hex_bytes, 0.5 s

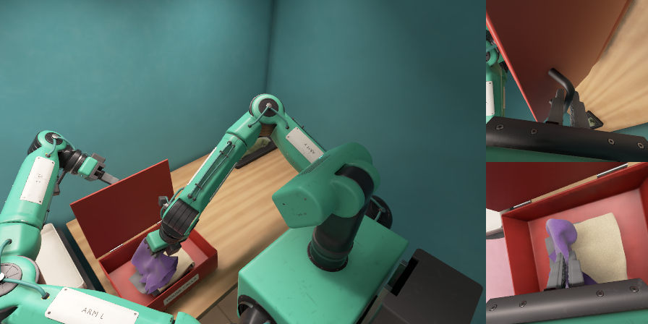R -227 734 506, -44 89 11, 70 26 66, 6. L -335 574 618, 75 66 6, -56 59 59, 10. Base. Camera 841, 2 61 79, 100 -3 0

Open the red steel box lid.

7AC9D38E47C58027E2F46800800800800800800EC0800800800
